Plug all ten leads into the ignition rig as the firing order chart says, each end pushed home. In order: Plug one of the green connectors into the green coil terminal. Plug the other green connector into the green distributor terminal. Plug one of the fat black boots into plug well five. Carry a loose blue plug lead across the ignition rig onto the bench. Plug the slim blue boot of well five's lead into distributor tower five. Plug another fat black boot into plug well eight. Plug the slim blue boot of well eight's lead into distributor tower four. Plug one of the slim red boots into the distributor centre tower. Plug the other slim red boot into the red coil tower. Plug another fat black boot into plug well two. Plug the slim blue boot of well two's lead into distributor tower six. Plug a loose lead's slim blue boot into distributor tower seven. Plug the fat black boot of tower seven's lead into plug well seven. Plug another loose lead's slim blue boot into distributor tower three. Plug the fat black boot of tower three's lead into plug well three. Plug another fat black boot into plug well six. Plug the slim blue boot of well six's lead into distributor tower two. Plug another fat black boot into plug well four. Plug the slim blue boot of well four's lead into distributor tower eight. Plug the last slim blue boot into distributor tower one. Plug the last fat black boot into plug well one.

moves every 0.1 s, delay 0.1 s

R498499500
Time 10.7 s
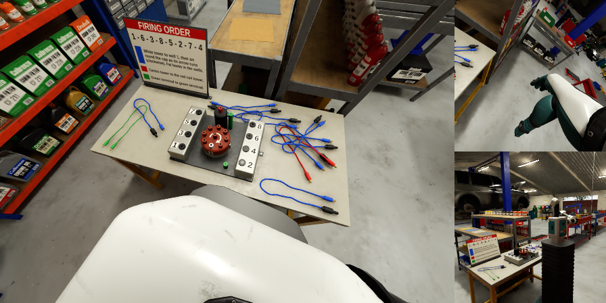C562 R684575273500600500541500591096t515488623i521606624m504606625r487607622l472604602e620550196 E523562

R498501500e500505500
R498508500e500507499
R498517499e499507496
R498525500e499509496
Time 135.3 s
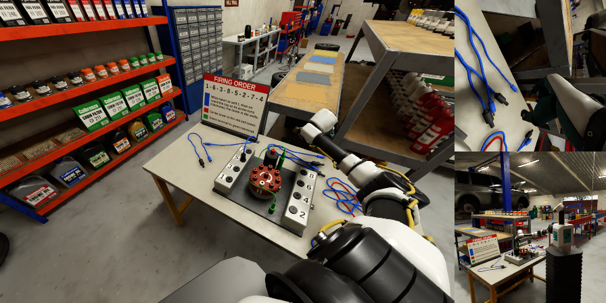C543 R621625395544587480532506595020t515522624i515572625m506543574r490540566l479539559e599584301 E470542

B532494498
B534494498
B528494498
B518496499
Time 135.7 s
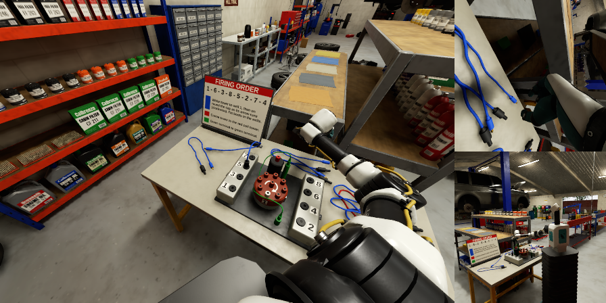C544 R621627393545587479532507595020t515522624i515572625m506543574r490540566l479539559e600584298 E470542

hold
hold
hold
hold
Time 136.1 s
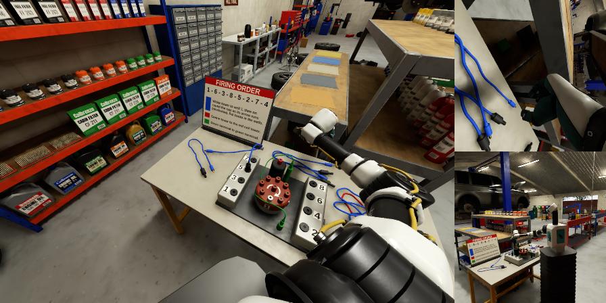C543 R621625394545587480532506595020t515522624i515572625m506543574r490540566l479539559e599583300 E470542

hold
hold
hold
hold
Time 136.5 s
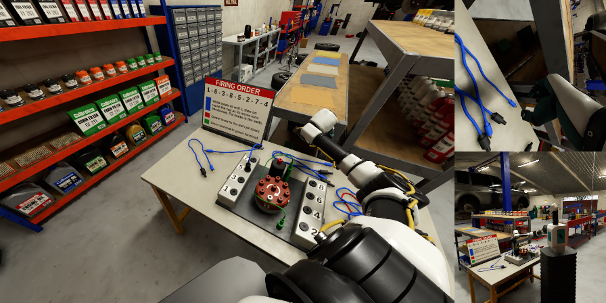C543 R621626394545587479532506595020t515522624i515572625m506543574r490540566l479539559e599584299 E470542

hold
R505503495498500501500
R510510492496501503500
R513517491493501505500
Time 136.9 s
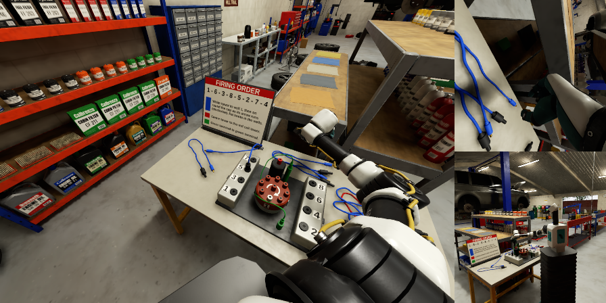C543 R623628393543587477532509594020t515522624i515572625m506543574r490540566l479539559e599583300 E470542

R512522490490501505500
R503530486489500502500
R494534482490500498500
R493529483493500497500
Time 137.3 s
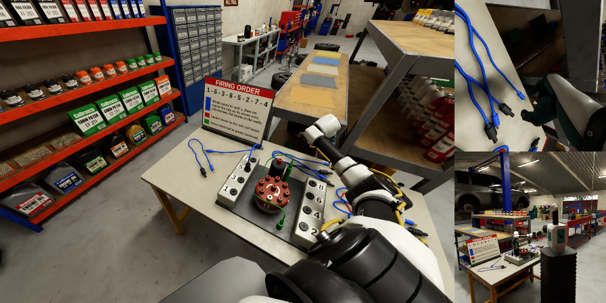C543 R625640387540585464532524592020t515522624i515572625m506543574r490540566l479539559e594591301 E470542

R497520488
R500510494
hold
hold
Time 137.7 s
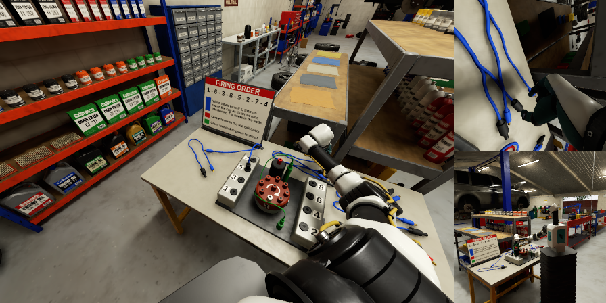C543 R624646385541583462533526591020t515522624i515572625m506543574r490540566l479539559e592594300 E470542

hold
R501506495
R504514492500501500500
R507521490
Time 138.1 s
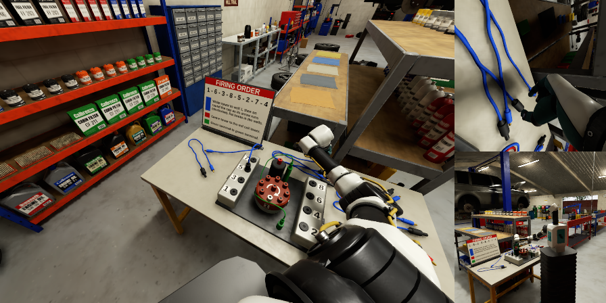C543 R625649383540583462533526591020t515522624i515572625m506543574r490540566l479539559e593595299 E470542

R507521490500501500500
R506518491
R504513494
R502506497
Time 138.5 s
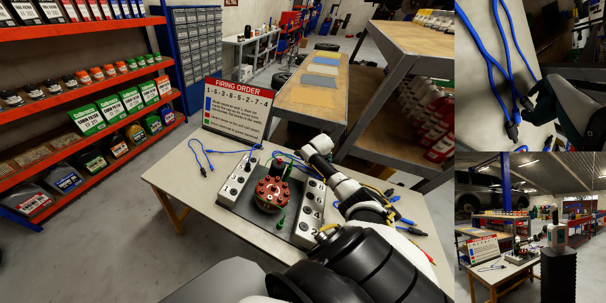C543 R628657381540583461534526591020t515522624i515571625m506543574r490540566l479539559e592598297 E470542

R500502497
Ri500502501
R500502497t500505500i500497501
hold
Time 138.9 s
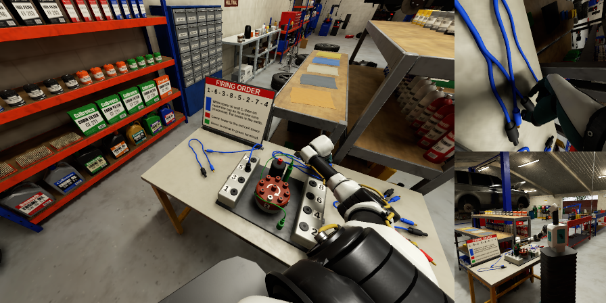C543 R628657381540583462534525591018t515523624i515570625m506543574r490540566l479539559e592598298 E470542

Rt500505500i500495500
Rt500504500i501494500
Rt500504500i501494500
Rt500504500i501495500
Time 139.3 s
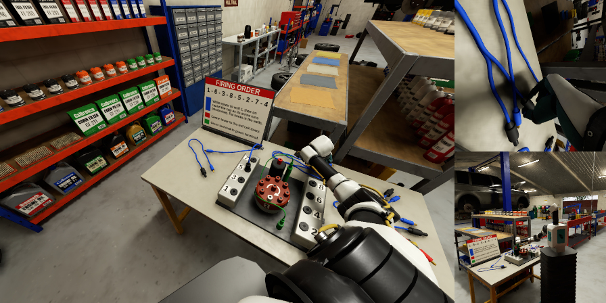C543 R628657381540583462534525591010t515529624i515564626m506543574r490540566l479539559e592598297 E470542

Rt500501500i500499500
Rt501517495i503483494m500500498r500500498l500501499
Rt503532486i506468485m500500497r500500497l500500498
Rt506542477i509459476m500500497l501500497
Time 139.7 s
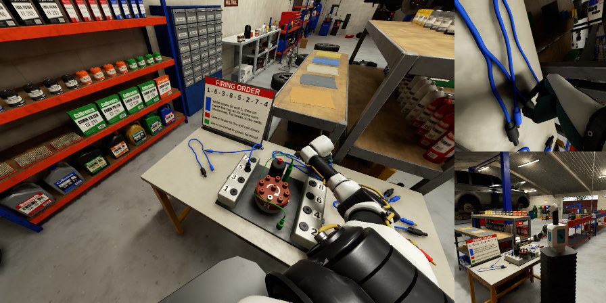C543 R628658380540583462534525591007t515531624i515562625m506544573r490540565l479539558e592598297 E470542

Rm500500497r500500497l501501497
Rt506541478i509459476m500500497r500500497l501501497
Ri509459476m500500497r500500497
Rm500500497r500500497l500500498
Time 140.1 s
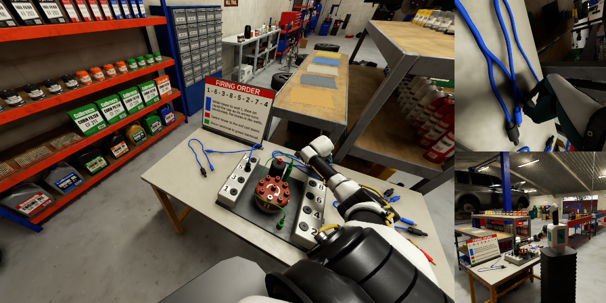C543 R628658380540583462534525591006t515532624i515563625m507544568r490540560l479540554e592598297 E470542

hold
Rm500500497r500501497l500500498
hold
R498501498m500500497l500501498
Rm500500497r499501498
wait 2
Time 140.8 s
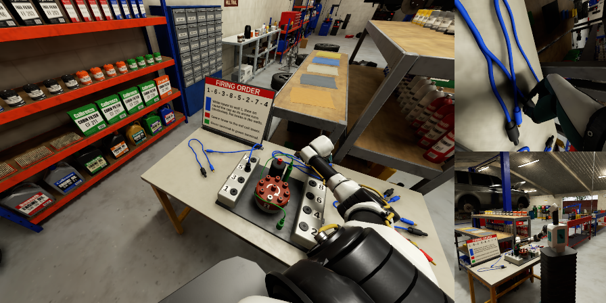C543 R628658380540583462534525591006t515532624i515563625m507544563r490542556l478541551e592598297 E470542

R504490499500501501500m500501499r500502499l500501499
R511478500500502502500
R518461506500504503500
R519451509500505505500t505537481i509460478
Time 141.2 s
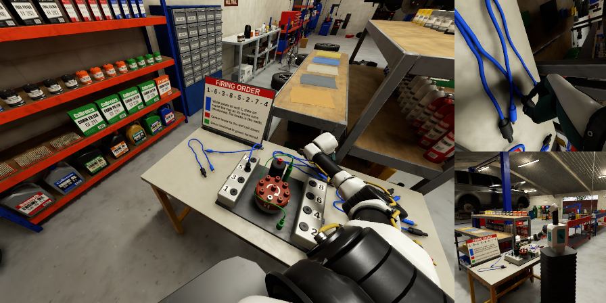C543 R632651381537584460536526590006t516533624i515563625m507545562r490543556l478542550e595592298 E470542

R518445511501506507500t503530487i506467484
R518444510502507508500t502523491i505473489m500501499r500500499
R516445507503507509500t502518494i504479492
R514444503504506510500
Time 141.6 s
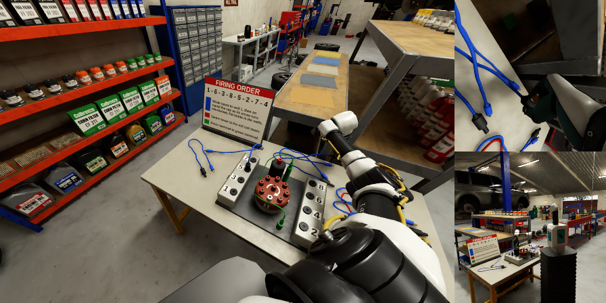C543 R639629386524588460541528587007t515531624i516563625m507546562r490543555l478542550e595582306 E470542

R513443499504506510500m500500501
R512442496504506509500
R509442493505506508500
R508443491506505507500t503524491i503475490r500500501
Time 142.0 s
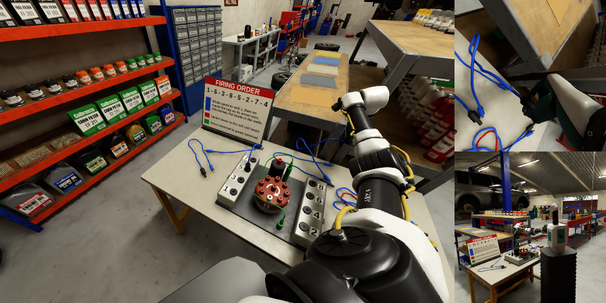C543 R644607386509593464544528585008t516531624i517563625m507546562r490543555l478542550e594570312 E470542

R508446488506505506500t503528488i503471487
R507450487506505506500
R506455486505505506500i505472487
R505460486505504505500t504532486i505467484
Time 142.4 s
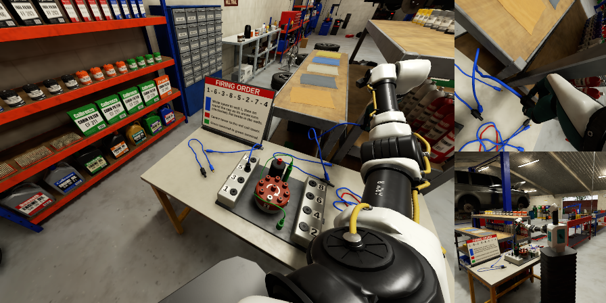C543 R648587383499596472548525584007t515532624i518562625m507546562r490543556l478542550e594561314 E470542

R504462486506504505500t505535483i505464480
R504462485506504505500t506539480i507461477
R503464484507503505500t506541478i509460476
R502466484507503505500t504534484i507465482r500500499e499482501
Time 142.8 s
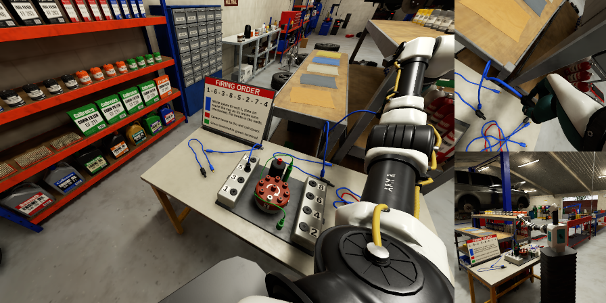C543 R650572378490598481550521584007t516532624i515562625m507546562r490543556l478542550e594554314 E470542

R504465482507503505500t503526489i505472488m500500499r500501499e498480501
R503462481509503506500t502519494i503479493e498478501
R504460479510503506500t503521492i504477491
R504460476511504507500t503525490i505473488
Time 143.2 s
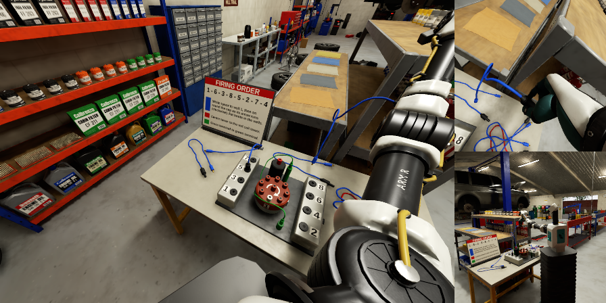C543 R653557372482598494553515584008t516531624i515563625m507546561r490544555l478542550e594546314 E470542

R505458474512504507500t503530487i506469485m500500501
R506459471513505507500t504534485i506465482r499500500
R506460470513505507500t503532486i507467484
R506464472512504506500t502524491i505474489m500500499r500500499
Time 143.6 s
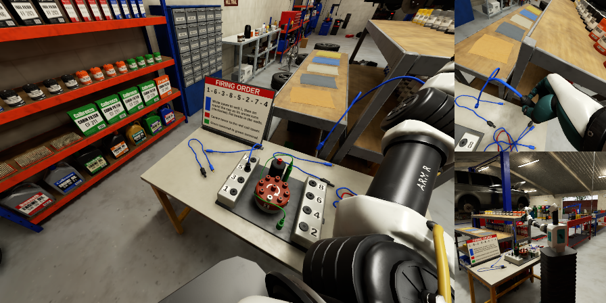C543 R656540362473596513558505582007t517531624i515562625m507546562r490544555l478542550e594536312 E470542

R503470479509502505500t501520493i504478492
R500479487505502503500t502525490i505473488m499500500r500499500
R498489494502501501500t502530487i506469485m500500501r500500501
Rt502525491i504474489
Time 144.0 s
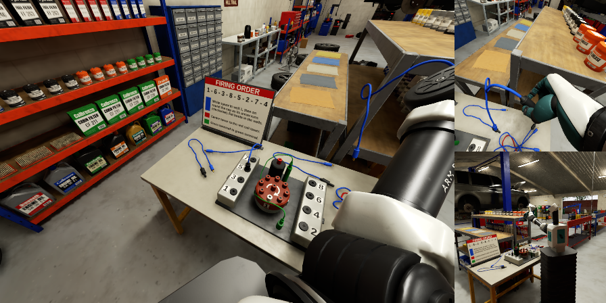C543 R657531357469592523560500580007t516531624i516562625m506546562r490543555l478542550e593526310 E470542

Rt502519494i503479492r500501500
hold
hold
hold
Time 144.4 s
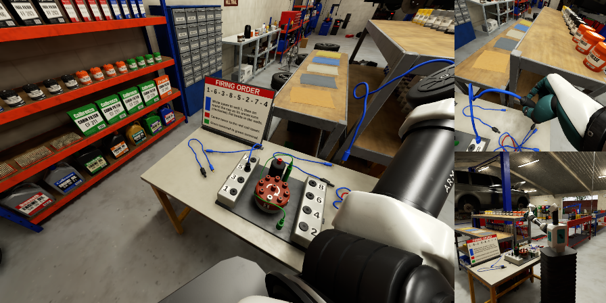C543 R657531357469593522560500580008t515530624i516562625m507546562r490544555l478542550e593526309 E470542

hold
hold
hold
hold
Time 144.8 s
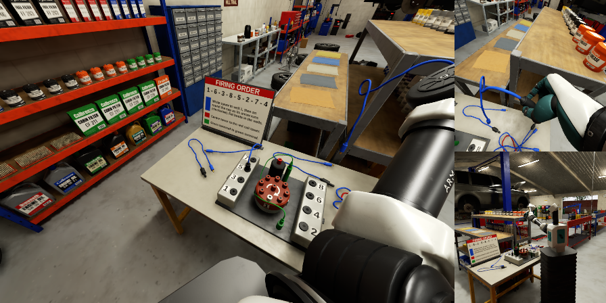C543 R657531357469593522560500580008t515530624i516562625m507546562r490544555l478542550e593526309 E470542

Rt504521493i502480492r500499500
hold
hold
hold
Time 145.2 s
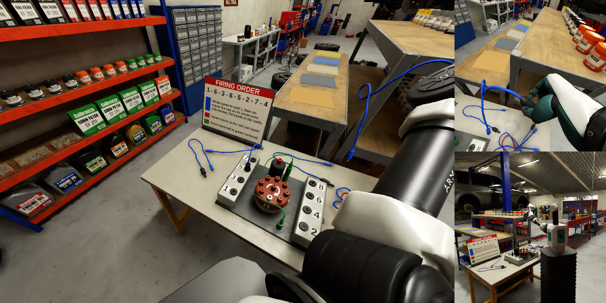C543 R657531357469593522560500580008t516530624i515562625m507546562r490543556l478542550e593526309 E470542

hold
hold
hold
hold
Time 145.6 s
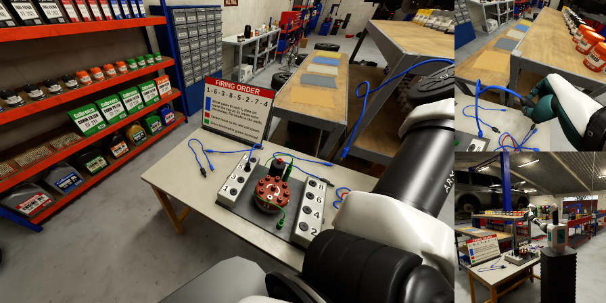C543 R657531357469593522560500580008t516530624i515562625m507546562r490543556l478542550e593526309 E470542

hold
hold
hold
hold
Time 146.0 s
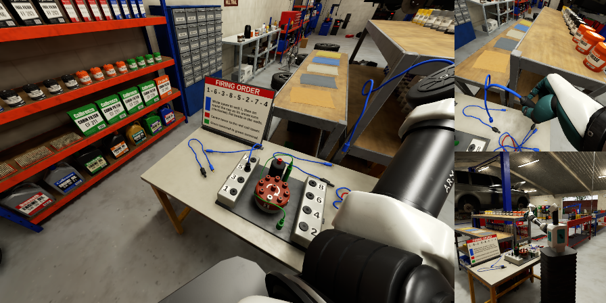C543 R657531357469593522560500580008t516530624i515562625m507546562r490543556l478542550e593526309 E470542

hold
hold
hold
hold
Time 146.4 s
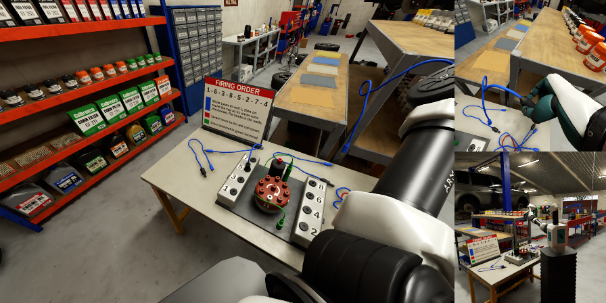C543 R657531357469593522560500580008t516530624i515562625m507546562r490543556l478542550e593526309 E470542

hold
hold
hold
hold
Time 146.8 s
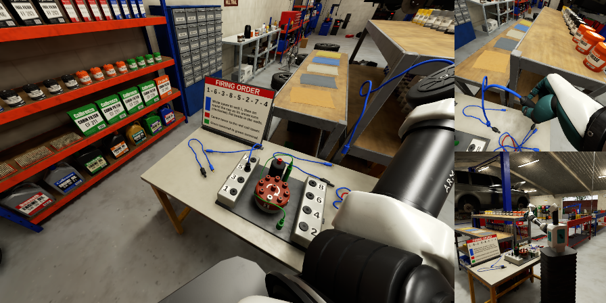C543 R657531357469593522560500580008t516530624i515562625m507546562r490543556l478542550e593526309 E470542

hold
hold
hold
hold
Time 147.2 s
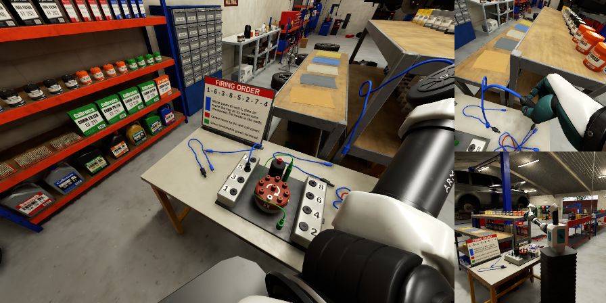C543 R657531357469593522560500580008t516530624i515562625m507546562r490543556l478542550e593526309 E470542

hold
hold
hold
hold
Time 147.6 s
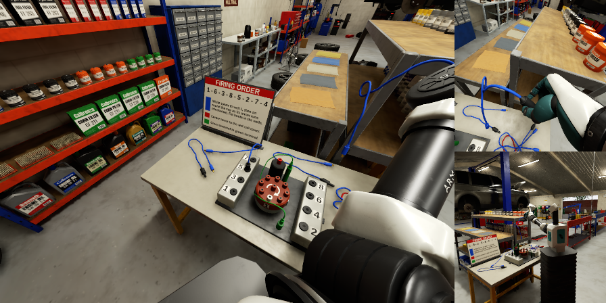C543 R657531357469593522560500580008t516530624i515562625m507546562r490543556l478542550e593526309 E470542

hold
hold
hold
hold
